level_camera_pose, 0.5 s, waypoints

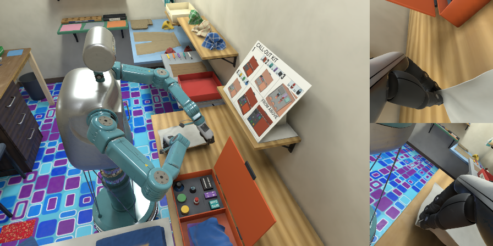R -103 942 842, -20 98 10, -29 -15 94, 0, tips 14 40 126, 22 47 125, 8 50 126. L 132 942 895, 21 96 19, -65 0 76, 0, tips 15 -40 125, 22 -50 126, 6 -46 125. Base. Camera 1012, 0 66 75, 100 0 0
R474736460480598510471485594000t500500500i500500500m500500500 L533735474521596519435500576000t500500500i500500500m500500500 B500500500

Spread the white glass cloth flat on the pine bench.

R475746455480597512471482594000t505535484i496482490m497488493 L534746468521596521434497575000t503467485i497522490m499508496
